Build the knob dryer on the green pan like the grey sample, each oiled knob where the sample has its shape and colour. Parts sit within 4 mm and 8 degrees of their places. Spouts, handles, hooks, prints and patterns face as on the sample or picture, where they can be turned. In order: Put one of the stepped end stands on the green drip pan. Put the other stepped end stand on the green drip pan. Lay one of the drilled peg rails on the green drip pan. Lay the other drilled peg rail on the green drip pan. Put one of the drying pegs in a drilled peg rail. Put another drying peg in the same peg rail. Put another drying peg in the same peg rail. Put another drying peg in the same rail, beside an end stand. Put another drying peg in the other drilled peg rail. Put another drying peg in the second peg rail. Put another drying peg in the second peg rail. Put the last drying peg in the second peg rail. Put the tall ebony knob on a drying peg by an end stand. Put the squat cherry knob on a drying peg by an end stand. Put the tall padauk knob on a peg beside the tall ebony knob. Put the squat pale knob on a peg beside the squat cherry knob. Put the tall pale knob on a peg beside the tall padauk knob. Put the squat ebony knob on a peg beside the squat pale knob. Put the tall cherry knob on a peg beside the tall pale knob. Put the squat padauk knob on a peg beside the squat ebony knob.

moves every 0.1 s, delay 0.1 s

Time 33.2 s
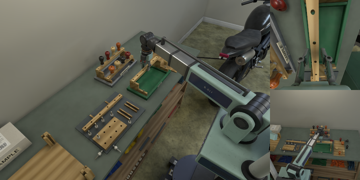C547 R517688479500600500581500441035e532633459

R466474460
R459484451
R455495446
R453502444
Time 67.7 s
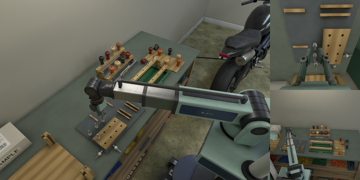C547 R450695383500600500581500442024e475638378

hold
R500508500
R500515500
R500521500
R500523500
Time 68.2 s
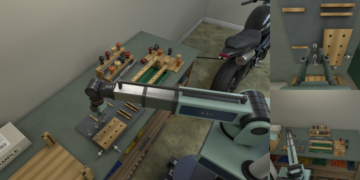C547 R450697383500600500581500442024e475639378

R500520500
R500515500
R500509500
hold
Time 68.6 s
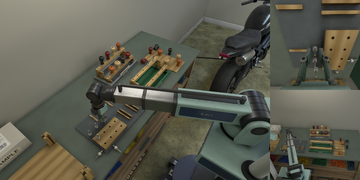C547 R450703383500600500581500442024e475645378

R500502500
R500501500500500500476
hold
hold
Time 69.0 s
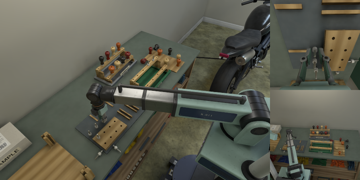C547 R450704383500600500581500442023e475646378

hold
hold
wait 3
R503489504
R506479509
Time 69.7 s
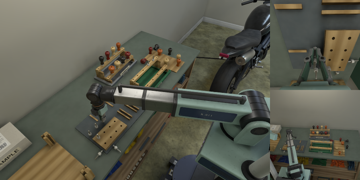C547 R450704383500600500581500442007e475646378

R516470523
R525468536
R533469548
R538471554
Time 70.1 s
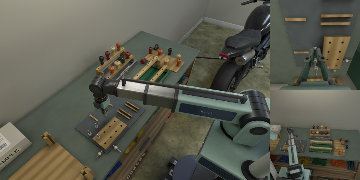C547 R455695390499600500581500442007e478639382

R540474558
R541476559
R541478560
R541478560
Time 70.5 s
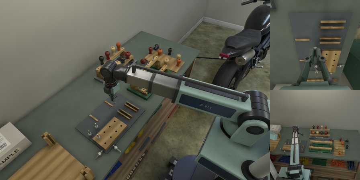C547 R468687408499600499581500442007e490632397

R542479560
R542479560
R542478560
R542478560
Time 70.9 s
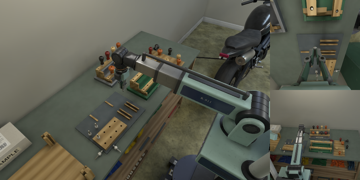C547 R481680427499600499581500442007e501626413

R541478560
R541479560
R541480561
R542481561
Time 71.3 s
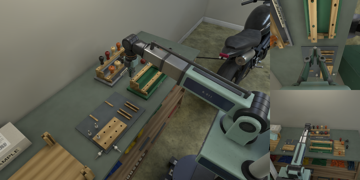C547 R494673446499600499581500442007e512620429

R542486561
R541493559
R534506549
R525517537
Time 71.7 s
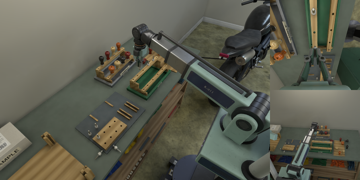C547 R507669465499600499581500442007e523616446

R515522522
R508520511
R503513504
hold
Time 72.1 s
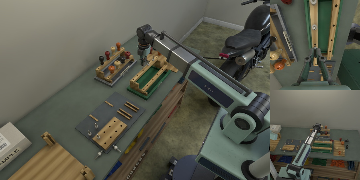C547 R512675473500600500581500442007e528621454

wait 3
R500500500
hold
R500501500
R500503500
R500505500
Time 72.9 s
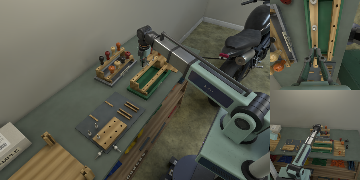C547 R512676473500600500581500442007e528622454

R500506500499500500500
R500507500
R500507500
R500507500
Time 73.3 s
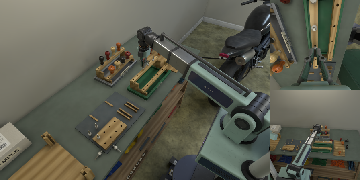C547 R512678473500600499581500442007e528624454

R500507500
R500507500
R500507500
R500507500
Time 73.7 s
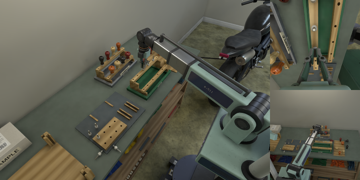C547 R512680473500600499581500442007e528626454

R500507500
R500506500
hold
hold
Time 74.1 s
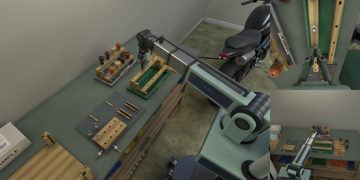C547 R512683473500600499581500442007e528628454

hold
R500501500500500500517
hold
hold
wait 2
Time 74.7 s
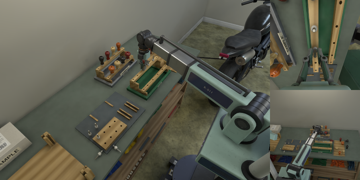C547 R512683473500600499581500442023e528628454

hold
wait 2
R500488500
R499475498
R493460489
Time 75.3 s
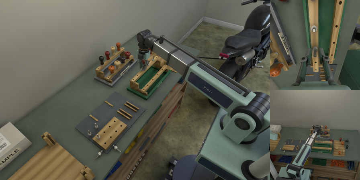C547 R512682473500600499581500442024e528628454

R484455477
R474463462
R465477450
R460494442
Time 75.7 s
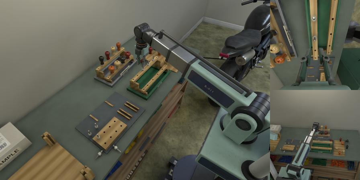C547 R507669465500600499581500442024e525617449

R458505439500500500500
R458513438
R457516438
R457518438
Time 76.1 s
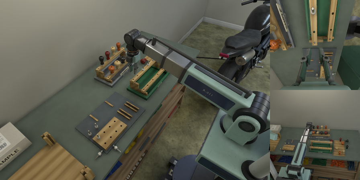C547 R494670446500600500581500442024e514617433

R457518438
R458518438
R458518438
R457519439
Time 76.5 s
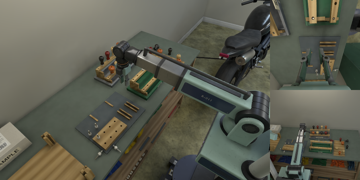C547 R480676427500600500581500442024e503621417

R457519439
R457518438500500500500
R457518438
R458518438
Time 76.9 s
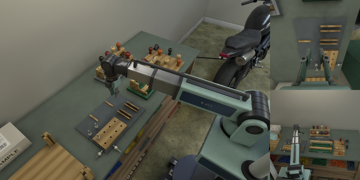C547 R466682407500600500581500442024e491626400

R458518438
R458519439
R459520441
R464519447
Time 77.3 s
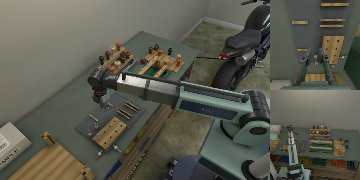C547 R453688388500600500581500442024e478631384

R470517456
R478515468
R486512479
R492508489
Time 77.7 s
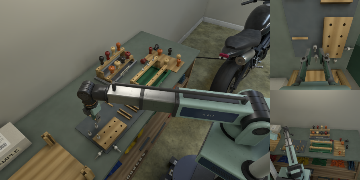C547 R443693375500600500581500442024e469636371

hold
hold
hold
hold
R500508500
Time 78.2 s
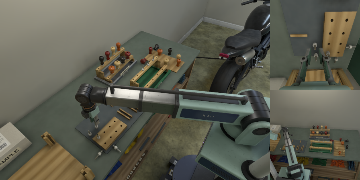C547 R442695373500600500581500442024e467638369

R499515500
R499522500
R500523500
R500520500
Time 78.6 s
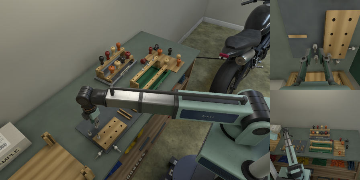C547 R442699373500600500581500442024e467641369

R500515500
R500510500
hold
hold
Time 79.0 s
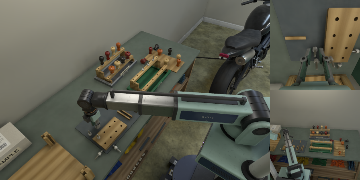C547 R442704373500600500581500442024e467646369

R500500500500500500476
hold
hold
hold
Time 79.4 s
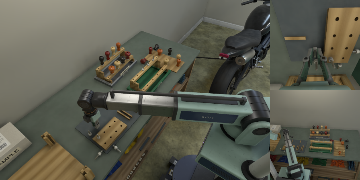C547 R442704373500600500581500442007e467646369

hold
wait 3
R504493505
R509486512
R518480525
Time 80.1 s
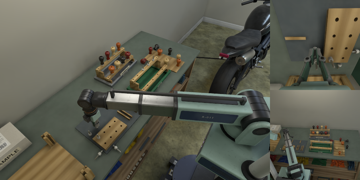C547 R442703373500600500581500442007e467646369

R526477537
R533478547
R536478553
R538478555
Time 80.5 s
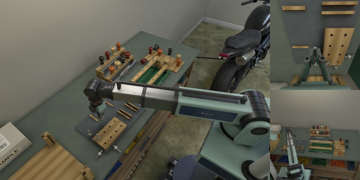C547 R450696385500600499581500442007e473640378

R539479556
R539479556
R539479556
R539479556
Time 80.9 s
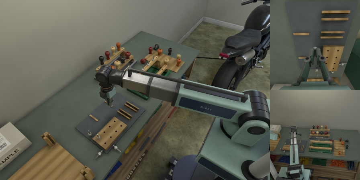C547 R463689402500600499581500442007e485634393

R539479556
R540479556
R539480556
R539480556
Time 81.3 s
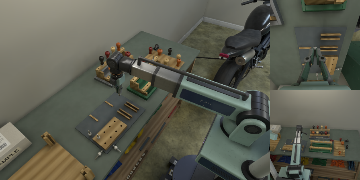C547 R475683420500600499581500442007e496629407

R539480556
R540480556
R539481556
R539483556
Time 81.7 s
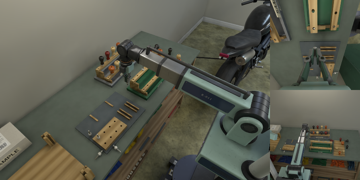C547 R487676438500600499581500442007e507623422

R538487554
R533495547
R527502538
R517509524
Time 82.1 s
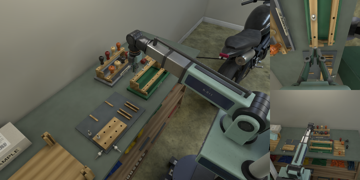C547 R499673454500600499581500442007e516619437

R509512513
hold
R501506502
hold
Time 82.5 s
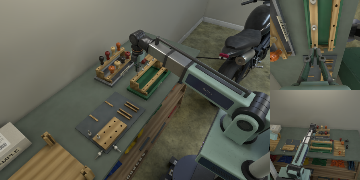C547 R502676459500600500581500442007e520622442

hold
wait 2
R500501500
R500503500
R500505500
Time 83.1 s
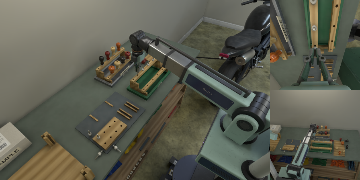C547 R502677459500600500581500442007e520622442

R500506500
R500507500
R500507500
R500507500
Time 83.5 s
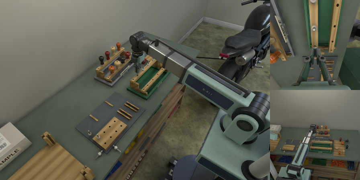C547 R502679459500600500581500442007e520624442

R500507500
R500507500
R500507500
R500507500
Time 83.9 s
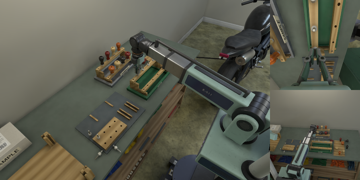C547 R502681459500600500581500442007e520626442

R500507500
R500506500
hold
hold
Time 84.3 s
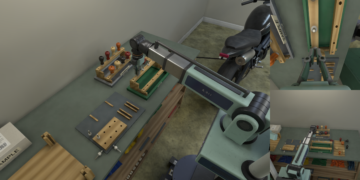C547 R502683459500600500581500442007e520628442

hold
R500501500500500500517
hold
hold
hold
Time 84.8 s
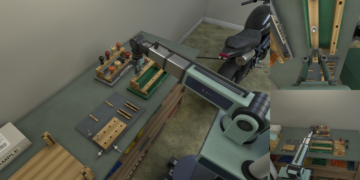C547 R502683459500600500581500442022e520628442

hold
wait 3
R500488499
R499476498
R495462489
